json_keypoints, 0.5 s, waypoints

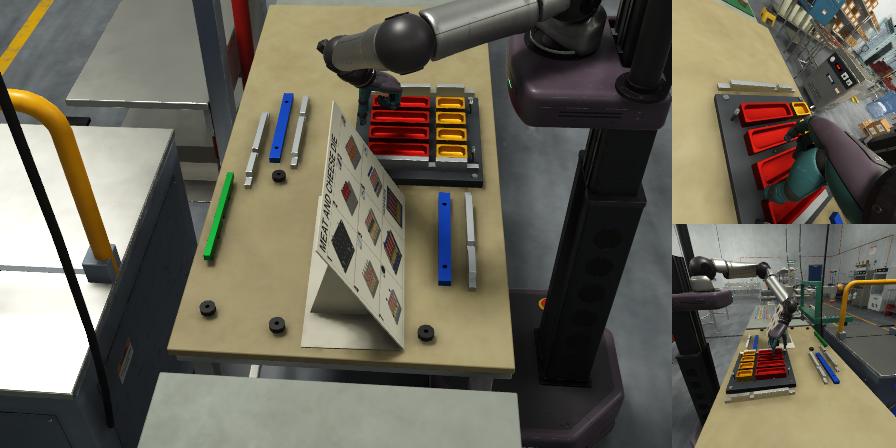R 414 -155 949, 0 1 -100, -74 -68 -1, 51, tips 15 2 125, 15 92 125, 6 44 74, -10 41 66, -21 39 59. Base. Camera 342 1354 2058, 9 -71 -70, -100 -9 -3
{"arm": {"points": [413.8, -156.9, 1068.5, 439.9, -131.3, 948.8, 387.5, -179.5, 948.3], "thumb": [15.1, 1.6, 124.7], "index": [15.3, 91.6, 125.4], "middle": [6.5, 43.8, 73.8], "ring": [-9.9, 40.8, 66.2], "little": [-21.0, 38.8, 59.4]}, "base": [0.0, 0.0, 0.000]}

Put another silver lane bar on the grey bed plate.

{"arm": {"points": [558.3, -243.6, 1068.7, 566.1, -208.8, 948.7, 550.8, -279.0, 948.8], "thumb": [15.2, 1.5, 124.7], "index": [15.4, 91.7, 125.4], "middle": [6.5, 43.8, 74.0], "ring": [-9.9, 40.7, 66.3], "little": [-20.6, 38.9, 59.5]}, "base": [0.0, 0.1, 0.000]}
